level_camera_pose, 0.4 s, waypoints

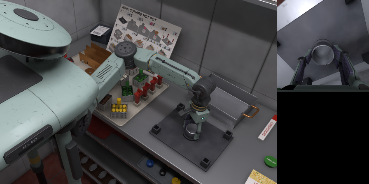R 272 901 773, 0 100 0, -34 0 94, 59. Base. Camera 945, 3 66 75, 100 -4 0
R568725443500600500466500594059 B500500500

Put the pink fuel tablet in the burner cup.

R568726443500600500466499594071
